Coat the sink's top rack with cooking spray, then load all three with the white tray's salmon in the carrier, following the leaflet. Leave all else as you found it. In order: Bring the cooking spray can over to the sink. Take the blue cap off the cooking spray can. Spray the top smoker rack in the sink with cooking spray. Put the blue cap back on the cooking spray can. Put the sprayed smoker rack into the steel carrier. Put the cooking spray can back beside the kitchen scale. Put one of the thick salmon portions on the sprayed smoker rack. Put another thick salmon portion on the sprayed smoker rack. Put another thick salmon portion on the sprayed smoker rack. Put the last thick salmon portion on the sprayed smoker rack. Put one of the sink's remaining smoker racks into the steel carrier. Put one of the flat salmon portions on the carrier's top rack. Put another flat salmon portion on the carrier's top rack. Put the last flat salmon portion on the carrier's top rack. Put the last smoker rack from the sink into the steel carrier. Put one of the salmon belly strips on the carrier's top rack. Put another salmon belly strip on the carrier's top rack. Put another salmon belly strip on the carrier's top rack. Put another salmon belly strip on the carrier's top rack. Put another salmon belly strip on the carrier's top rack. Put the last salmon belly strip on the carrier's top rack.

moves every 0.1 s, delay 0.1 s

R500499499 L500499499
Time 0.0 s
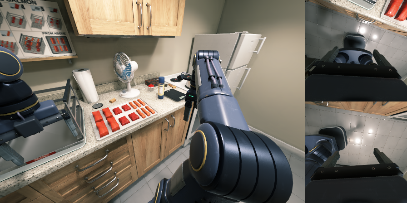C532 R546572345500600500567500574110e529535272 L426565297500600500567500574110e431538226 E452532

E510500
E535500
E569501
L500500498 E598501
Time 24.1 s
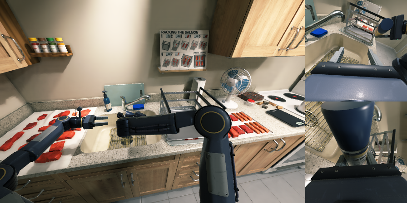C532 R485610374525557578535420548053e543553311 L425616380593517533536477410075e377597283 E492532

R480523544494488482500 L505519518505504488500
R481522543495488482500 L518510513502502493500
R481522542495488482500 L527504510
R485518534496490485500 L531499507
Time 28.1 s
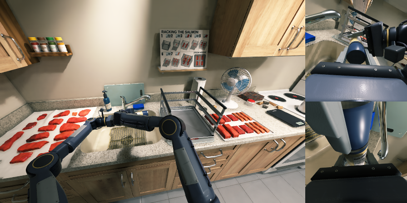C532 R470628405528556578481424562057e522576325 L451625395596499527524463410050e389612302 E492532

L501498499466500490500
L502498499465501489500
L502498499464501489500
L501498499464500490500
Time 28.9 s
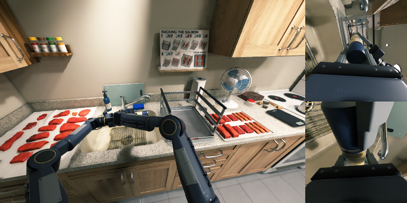C532 R470628405528557578481424562057e522576325 L451625395596499527504401483050e391606303 E492532

R501499499500500500460
R501499499500500500460
R501499499500500500460 L501499499501500499500
R501499499500500500460
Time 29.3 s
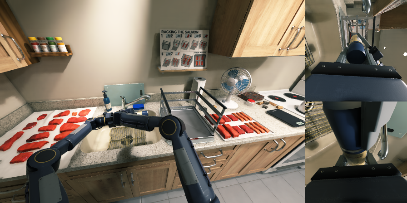C532 R470628405528557578481424562053e522576325 L451624396596499527502401488050e391605303 E492532

R502499499500500501490
R502498499500500501490
R502498499500500500490
hold
R501499499
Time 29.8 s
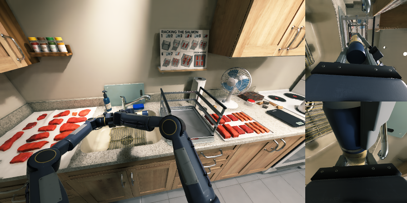C532 R470628405528557578481424562053e522576325 L451624396596499527502401488050e391606303 E492532

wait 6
L501498498
hold
hold
hold
R501498499 L496499497
L490499495
R502498499 L484499494500500500500
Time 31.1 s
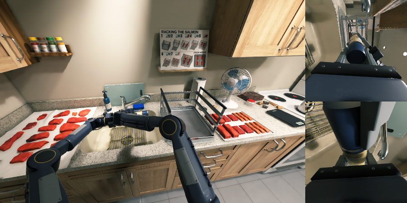C532 R469628405527557578481424562053e522576325 L450624395596499527502401488050e391606303 E492532

L483500494
L482499493
L482496493
L489488494
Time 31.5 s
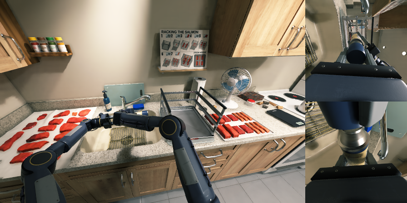C532 R470627405528557577481424562053e522576325 L443624393596498527502401488050e388606300 E492532

L497482495
L504481497
L508485499
L507491499
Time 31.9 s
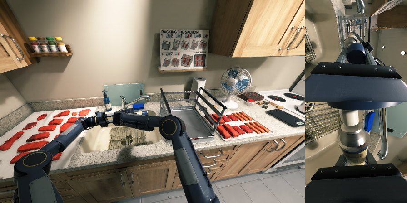C532 R470627405528557577481424562053e522576325 L440618391596499527502401488050e387602298 E492532

L503496499
hold
hold
R501499499 L508499502
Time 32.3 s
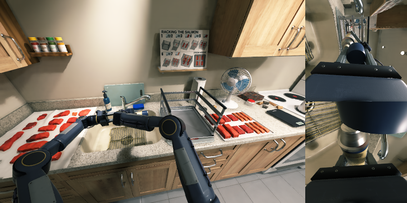C532 R470627405528557577481424562053e522576325 L441616391596499527502401488050e387601298 E492532

R502500500 L516499504500501500500
L520500505
R499498497500500500500 L523499504
R499496492497500497500 L522497500498501496500
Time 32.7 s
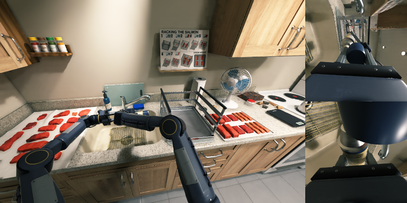C532 R471628406529557577481424563053e522576325 L444617393596499527503401488050e389601300 E492532

R499494488495499495500 L520496496496502492500e500511502
R498493486494498493500 L519496494495502490500
R499493486493498492500 L519497494494502489500
R499494486493498493500 L519497495494501489500
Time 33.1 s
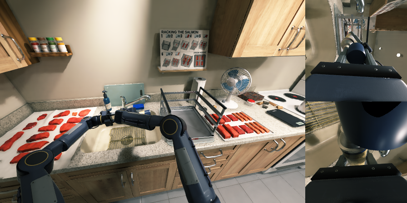C532 R476626405535558573476430567053e522575325 L448617392596494527496400494050e388603300 E492532

R499494486493498493500 L520497495494501490500
R498494487493497493500 L519496495494501490500
R497494488494497493500 L519495495495501490500
R496494492499498495500 L517495499500501492500
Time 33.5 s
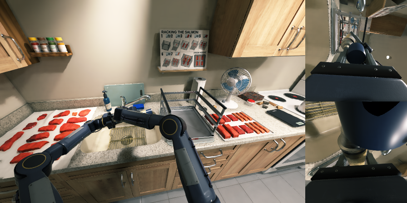C532 R480624402543560567468441574053e522574324 L451617390594484529483402504050e386606298 E492532

R493494498504498497500 L516496503505501494500
R491496502507497499500 L514496506509501496500
R489497503509497502500 L512495507511501499500
R488497504510498503500 L512494507511501500500
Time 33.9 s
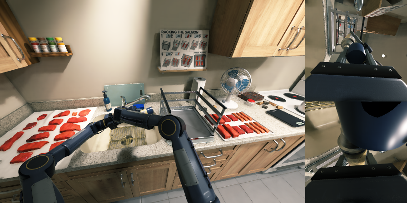C532 R481622403546554570463440571053e521574323 L452617391593477528476403499050e387610300 E492532

R488497504510498503500 L512495507511501500500
R488498504510497503500 L512496507512501500500
R489499503510498503500 L512496507512501500500
R488499504510498503500e493508502 L512496508511501500500
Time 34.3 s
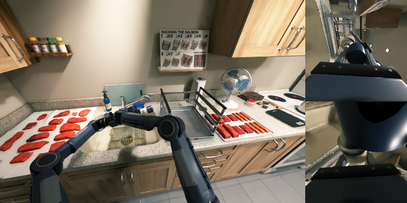C532 R481620407545544578465428560053e520574323 L452616395594476524479403484050e391613304 E492532

R488499504510497503500 L511496508511502500500
R488499504510497503500 L512496507511502500500
R488500503509497503500 L511496507510501501500
R484503501506497506500 L509496504508500503500
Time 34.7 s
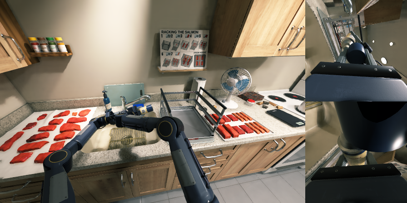C532 R480620412544532584468418548053e519576324 L451617398595476520482406470050e397617309 E492532

R481507500503496508500 L506496502505499506500
R479508498501494509500 L505497500502499507500
R478509496499494510500 L505497499500499508500
R477510495498494510500 L505498498499498508500
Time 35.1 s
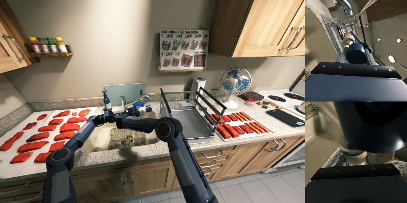C532 R477622414538531587475413542053e518578325 L449617400596484521492407463050e398614310 E492532

R476509495498494510500 L504498498499498507500
R476509495498494510500 L504499498499498507500
R476508495498494511500 L505499498499498508500
R475508494499494510500 L505499498499498508500
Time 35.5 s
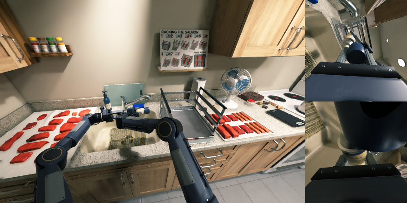C532 R471626415529537588485411543053e519579326 L445617400596498527507407465050e394607306 E492532

R475507494499494510500 L504500498499498508500
R474507494498493510500 L504501499499498507500
R475506493497493510500 L505501498499499507500
R478505489495495508500e501506503 L507500496496499505500
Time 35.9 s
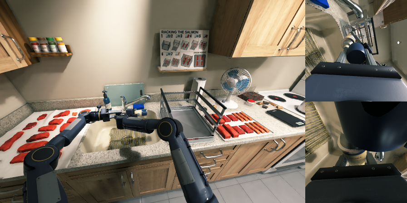C532 R465630416518542589495410544053e520580327 L442618399594512532522408468050e392600303 E492532

R482504484493496506500e502503502 L509500494493499503500
R486502481492496503500 L511500492492500500500
R489500479491496501500 L513500491491501498500
R491500478490497500500 L514501491490502498500
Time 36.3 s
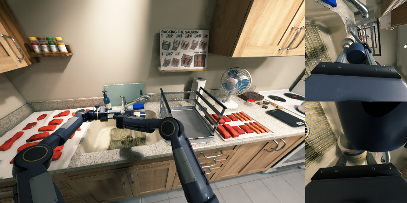C532 R462633413512552585500415552053e522581328 L440618397592521534530407478050e391593299 E492532

R491500478489497500500 L514501491490502498500
R491499478489497500500 L514501491490501497500
R491498478489497500500 L514501491490501496500
R491498477490498500500 L514501491490501497500
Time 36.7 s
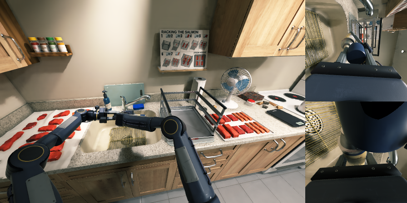C532 R463635406512564576498424565053e524579328 L441618393592525531529405492050e391590297 E492532

R492498477489498500500 L514501491489501497500
R492497477489498500500 L514501491489502496500
R493496478490498500500 L515501491490502495500
R496494482492498498500 L517500493492501493500
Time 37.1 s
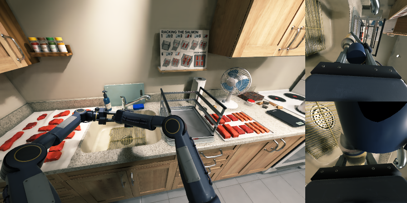C532 R464637400514575564496435576053e525579328 L441618389592527527526404508050e391587296 E492532

R500490486494497495500 L519500495495501491500
R503487490497497492500 L520500498498500489500
R504486494500497491500 L520499500500500488500
R503485496502497491500 L520498501502500488500
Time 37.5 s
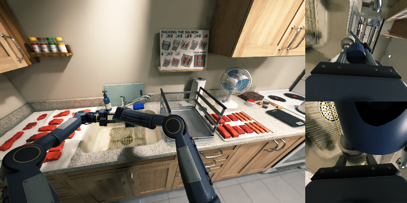C532 R468635396521579558490443582053e525578327 L444617387595520525516403516050e390589296 E492532

R503485497502497491500 L521498501502500488500
R503486497501497491500e494500497 L521497501502499487500
R503486497501497491500 L522497501502499487500
R502487496502497491500 L521497501502500488500
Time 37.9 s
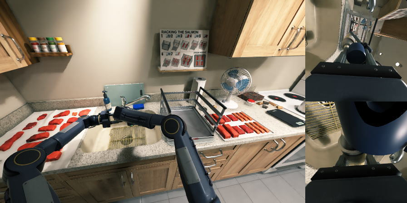C532 R474630398532573560480444580053e524576326 L447617388596504527501401514050e387594296 E492532

R502487496502496491500 L521497501502500488500
R501488496501496492500 L521496501502499488500
R499489496501497493500 L518496501502499489500
R495493495500497496500 L508498498502500493500
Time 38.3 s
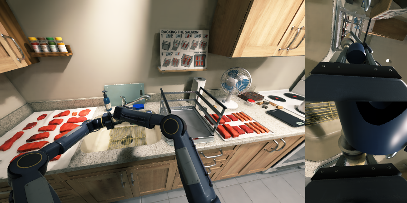C532 R479626399541566562470445578053e523575325 L451617389595489529485402512050e386601296 E492532

R491497494 L497500495
L492501494
R495498496500499501500 L491502495
L494501497
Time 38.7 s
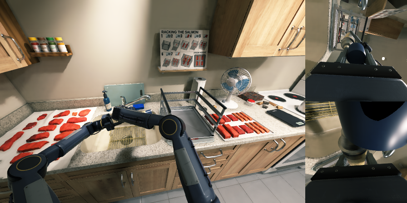C532 R478625398543565563466447577053e521575324 L449617387594483529479403510050e384604295 E492532

hold
hold
L500507497
L499516496
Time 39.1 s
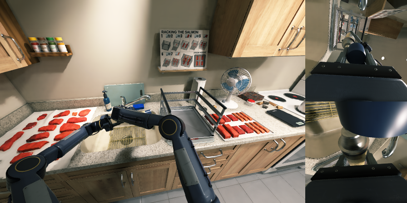C532 R477624398542565563466447577053e521575324 L447617387594483529479403510050e384604295 E492532

L504518497
L512514499
L519507502
L521499504
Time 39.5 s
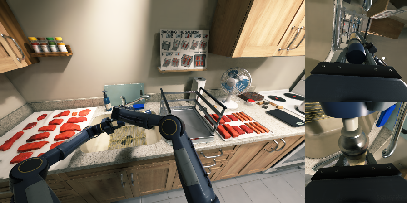C532 R477624398542565563466447577053e521575324 L449624386594483529479403510050e383608296 E492532

L519495505
L517496504
L515497503
L514496503
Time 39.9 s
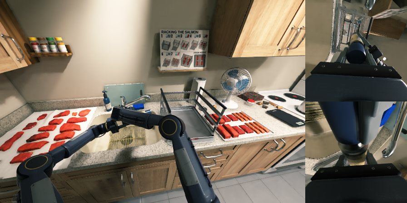C532 R477624398542565563466447577053e521575324 L457624388594483529479403510050e386608299 E492532

L514497503
L515497503
L513497501
L509497499
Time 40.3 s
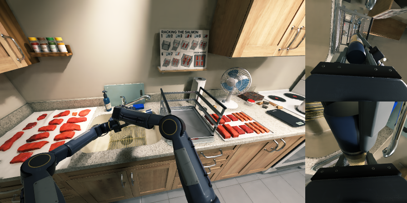C532 R479624399544564563466447578053e522575324 L461623390594483530479403510050e388608300 E492532

L501499497
L494500495
L495500496
hold
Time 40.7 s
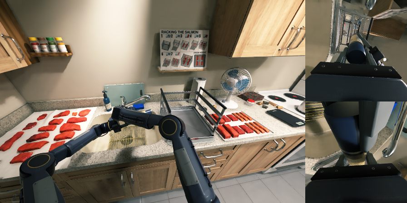C532 R478625398543564563466447577053e521575324 L459623389594483530479403510050e387608299 E492532

L501500498
hold
R501498499500499500510
R501498499500499501504
L501500498500501500500
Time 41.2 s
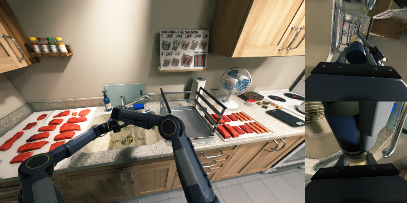C532 R477625398543564563466447577053e521575324 L459623389594483530479403510050e386608299 E492532

hold
L501497499502501500500
R501499499500500500500 L501498499511499503500
L502498499520497505500
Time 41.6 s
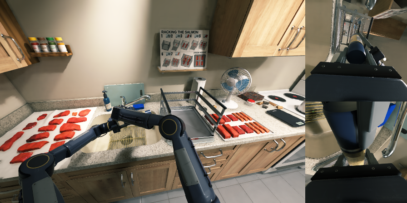C532 R477624398542565563466446577057e521574324 L459624389594483529480403510050e387608299 E492532

L501499499527495508500
L501499499532494510500
L501498499535494510500
L502498499536494510500
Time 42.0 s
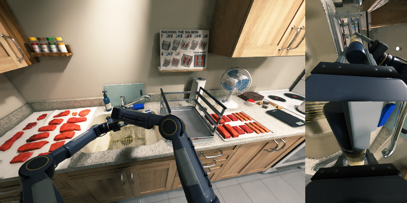C532 R477624398542565563466446577057e521574324 L459624389594483529492405470050e386611299 E492532

L501498499536493510500e497517498
L501499499534493509500
L501499499530495508500
L501499499524496507500
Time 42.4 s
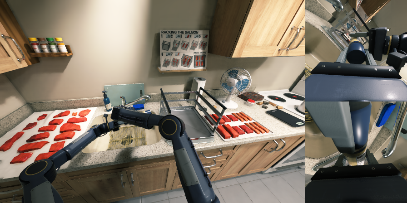C532 R477624398542565563466446577057e521575324 L459624389594483529510433426050e384618298 E492532

L501498499514497504500
R501499499500500500460
R501499499500500500460
R501500499500500500460
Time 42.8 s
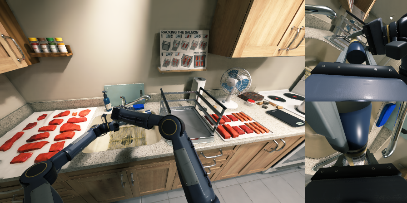C532 R477625398542565563466446577057e521575324 L459624389594483529518453414050e384619297 E492532

hold
R501499499500500500490
R501499499500500500490
R501499499500500500490
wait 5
L502498498500500499514
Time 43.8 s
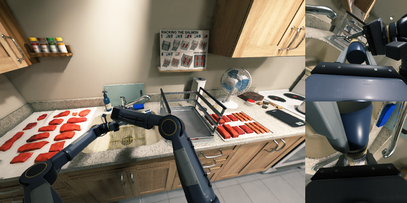C532 R477625398542565563466447578053e521575324 L458624389594483529518452414050e384619297 E492532

hold
hold
L502498499501501500500
hold
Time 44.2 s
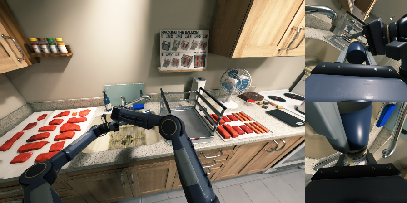C532 R477625398542565563465447578053e521575324 L458624389594483530518452414055e384619297 E492532

L503498497
L494500494500501499540
L480503490500501500540
L467503487500501501536
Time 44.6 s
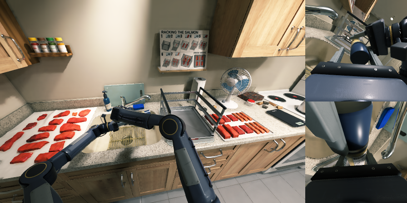C532 R476624397540565564464447577053e521574324 L456625389594483530518452414083e384620297 E492532

L460504492497499503500
R504496493502502503500 L463502502493498507500
R509493483505506507500 L473497515488497512500
R513489474508510512500e520483494 L483493523485496515500
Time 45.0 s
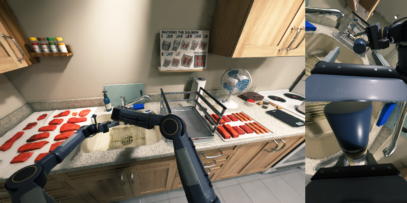C532 R478624396542565564470444577053e522574324 L440626388594492532524447418105e380616292 E492532

R515486467509513515500e524480492 L486492525484495516500
R517485463510515517500 L489494524484495516500
R517485461510515517500 L493498521485495517500
R517486462510515517500 L497503516485494517500
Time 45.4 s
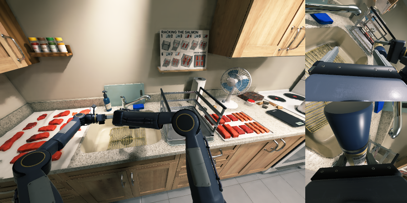C532 R484619382539565565499429571053e532564320 L434623399590523536542437435110e387601299 E492532

R517486462510515517500 L501507513485494518500
R517486462510515517500 L505511509486495518500
R519485462510516518500e522483482 L508514506486494518500
R521486464510516517500 L509516503487494518500
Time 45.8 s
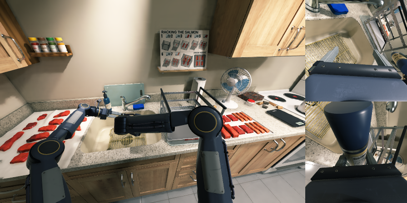C532 R491613366537565567533424556053e542554311 L434628404577554534564439453110e398593306 E492532

R523487466510516516500 L511518502487494519500
R526487467510517516500 L510519500487494519500
R530488469510518515500 L507520498487493519500
R534489472509518514500 L504520495488492518500
